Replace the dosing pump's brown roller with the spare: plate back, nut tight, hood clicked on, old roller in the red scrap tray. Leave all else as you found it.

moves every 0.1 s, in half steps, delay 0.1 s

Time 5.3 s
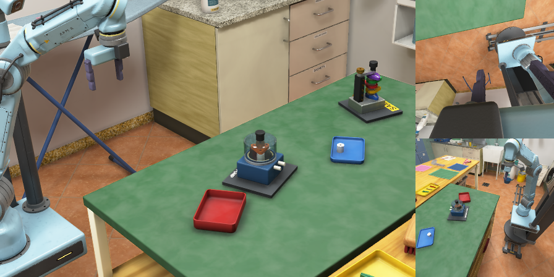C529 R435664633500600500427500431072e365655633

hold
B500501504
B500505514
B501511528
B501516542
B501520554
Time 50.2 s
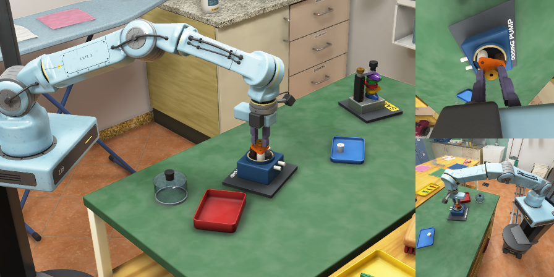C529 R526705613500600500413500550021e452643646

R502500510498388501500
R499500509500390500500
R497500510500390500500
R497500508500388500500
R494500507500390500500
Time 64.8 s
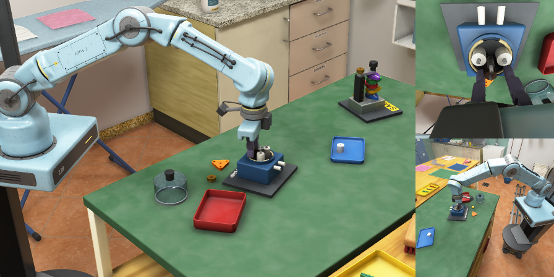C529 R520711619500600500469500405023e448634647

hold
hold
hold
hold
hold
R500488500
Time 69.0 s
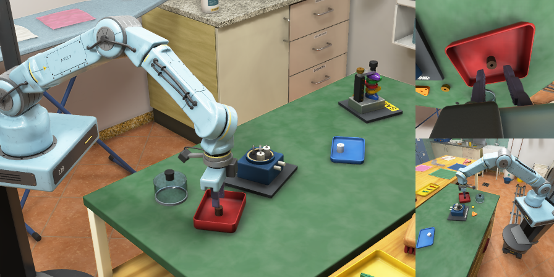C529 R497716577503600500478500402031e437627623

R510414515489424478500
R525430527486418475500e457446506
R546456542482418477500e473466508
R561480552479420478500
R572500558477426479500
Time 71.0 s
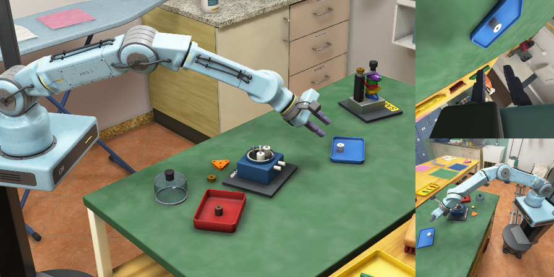C529 R571708632577563494535465587031e454654639

R548550531442460484500
R525548514456472487500
R508528505476486492500
R503510501
hold
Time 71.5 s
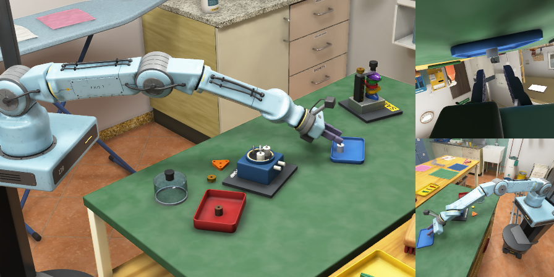C529 R580718638586551493507501600031e458667645

hold
hold
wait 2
R499500498
hold
hold
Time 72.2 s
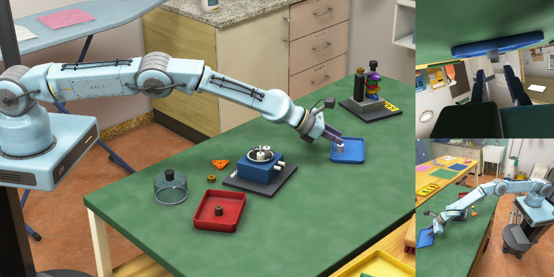C529 R580718638586551493508500600031e458667644

hold
R501512502
R502524506
R503526507
R502520506
R502516506
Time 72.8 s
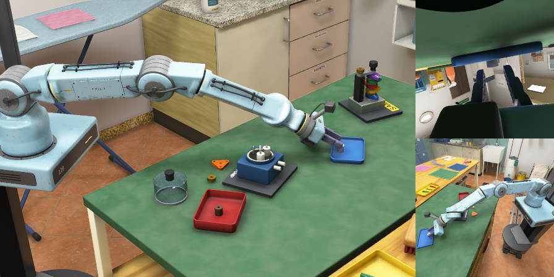C529 R580723639586551493508500600031e459671646

R502510506501500502500
R501504504
R500502500
hold
R500500500500498500469
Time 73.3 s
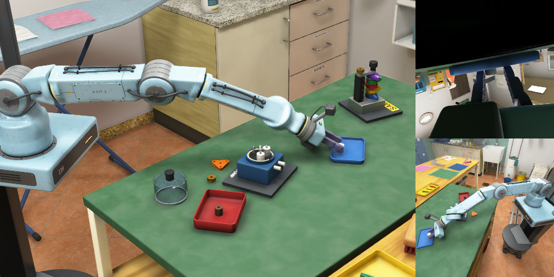C529 R580725640585552493508500600031e459673646

hold
hold
hold
hold
hold
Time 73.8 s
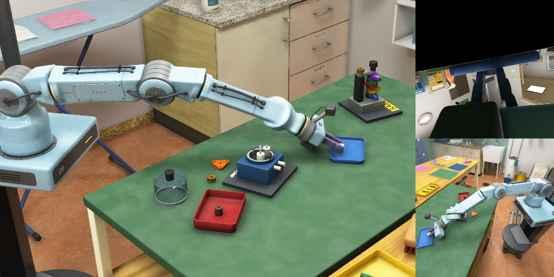C529 R580725640585552494507500600018e459673645

hold
hold
R500486500
R496468500
R480450493500502500500
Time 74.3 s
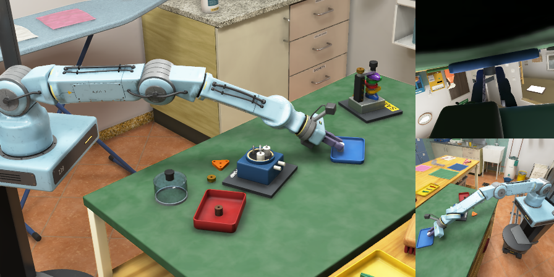C529 R580721640585552494507500600018e459670645

R462444485500504500500
R444450477500504500500
R431464471500504500500
R422474466500506500500e468408529
R415476462501506502500e465414520
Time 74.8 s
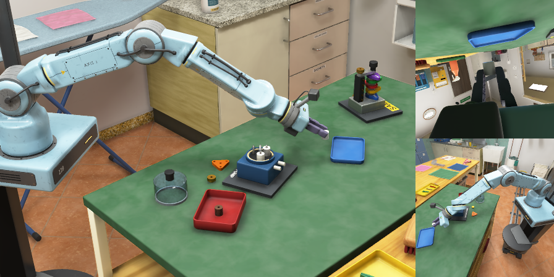C529 R567710635586551492510500600018e454646650

R410476460501504502500e461420515
R408476461500504500500e461426509
R406480461498504501500
R408480462498504501500
R409482464501504502500
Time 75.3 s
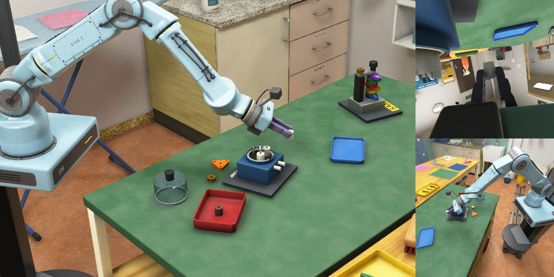C529 R539703622585551487515500599018e441621654

R408482462501504502500
R418492465500504500500
R441506475500504500500
R465514486
R484508493
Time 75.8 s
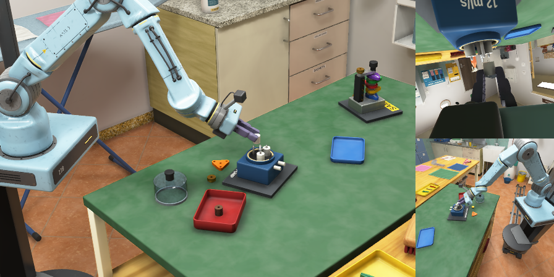C529 R521701615584551485518500598018e434613652

hold
hold
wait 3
R501502502
R501506502
R500508500
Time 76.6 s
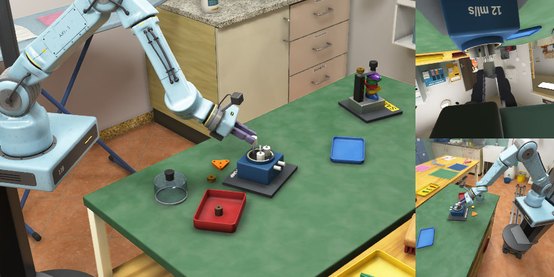C529 R520702614584552485518500598018e434613652

R500508500
R500508500
hold
hold
R500500500
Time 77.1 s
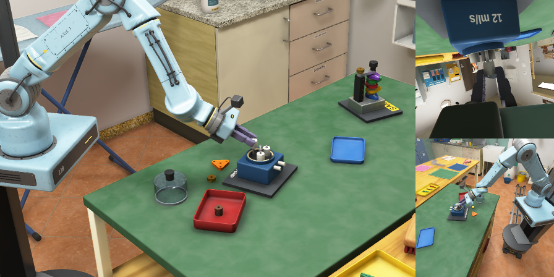C529 R520704614584552485518500598018e435614652

hold
R500502500
R500510500
R500518500
R500522500e510514494
R500520500e510512494
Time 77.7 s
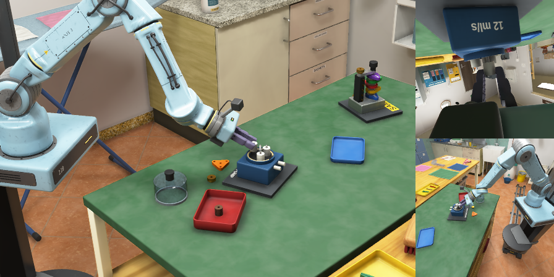C529 R520707614584552485518500598018e436616652

R500518500e509510496
R502512499500500500510
hold
R500502500
hold
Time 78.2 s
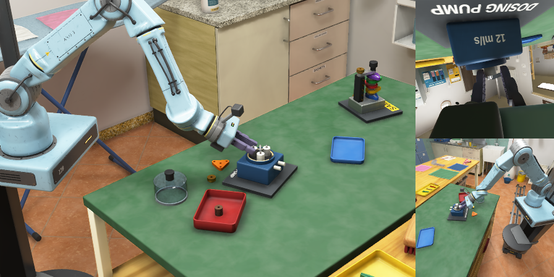C529 R520710614584551485518500598028e438617651

hold
hold
hold
R501486497
R498472494
R494472496511508502500
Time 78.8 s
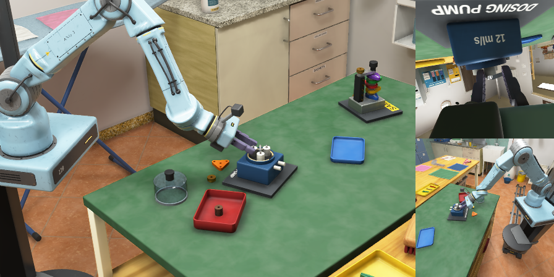C529 R520709614584552485518500598028e437617651

R491484504526516507500
R483498511545528511500
R472508515560542511500
R467514519565550513500
R466516522561552515527
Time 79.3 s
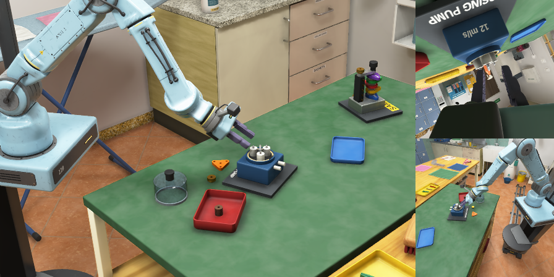C529 R516706616577562485539472587028e430610645

R464516524560554516500
R463514527558556516500
R463514527554560518500
R466514528550562519500
R469516531548564518500
